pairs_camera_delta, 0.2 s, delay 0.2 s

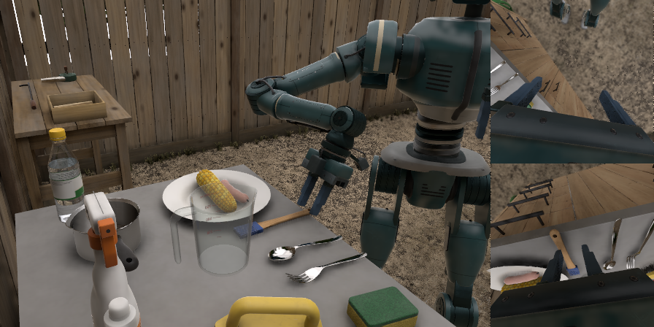R 147 96 913, -39 90 19, 49 37 -79, 36. L 511 -54 748, -1 91 41, 96 12 -25, 110. Camera 502, 1 -91 -41

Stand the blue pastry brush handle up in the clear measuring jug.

R: position x=-20 y=-7 z=+15 rotation rx=+0.1 ry=+0.0 rz=-0.1 | L: position x=+0 y=+0 z=+0
